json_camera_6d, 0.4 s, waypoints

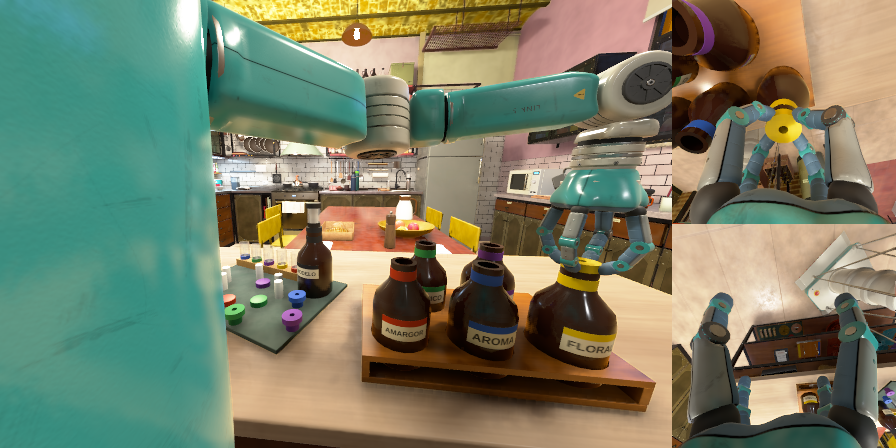R 350 36 -227, 0 98 20, -51 -17 84, 126, tips 0 -73 123, 72 0 123, 0 72 123, -72 0 123. L 344 53 314, 1 98 20, 92 -9 39, 29, tips 0 21 121, 21 0 121, 0 -22 122, -21 0 121. Base. Head 59 12. Camera 294, 0 -98 -20
{"right": {"position": [0.350, 0.036, -0.227], "rotation": [-0.857, 0.104, -0.504, -0.515, -0.174, 0.840], "gripper": 0.126, "thumb": [0.000, -0.073, 0.123], "index": [0.072, 0.000, 0.123], "middle": [0.000, 0.072, 0.123], "ring": [-0.072, 0.000, 0.123]}, "left": {"position": [0.344, 0.053, 0.314], "rotation": [-0.398, -0.178, 0.900, 0.917, -0.092, 0.388], "gripper": 0.029, "thumb": [0.000, 0.021, 0.121], "index": [0.021, 0.000, 0.121], "middle": [0.000, -0.022, 0.122], "ring": [-0.021, 0.000, 0.121]}, "base": [0.000, 0.000, 0.000], "head": [1.028, 0.202]}

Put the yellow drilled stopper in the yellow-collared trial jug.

{"right": {"position": [0.351, 0.036, -0.226], "rotation": [-0.857, 0.103, -0.504, -0.515, -0.174, 0.840], "gripper": 0.126, "thumb": [0.000, -0.073, 0.123], "index": [0.072, 0.000, 0.123], "middle": [0.000, 0.072, 0.123], "ring": [-0.072, 0.000, 0.123]}, "left": {"position": [0.344, 0.069, 0.317], "rotation": [-0.398, -0.182, 0.899, 0.917, -0.081, 0.390], "gripper": 0.015, "thumb": [0.000, -0.009, 0.100], "index": [-0.019, 0.000, 0.088], "middle": [0.000, 0.019, 0.089], "ring": [0.019, 0.000, 0.090]}, "base": [0.000, 0.000, 0.000], "head": [1.028, 0.202]}
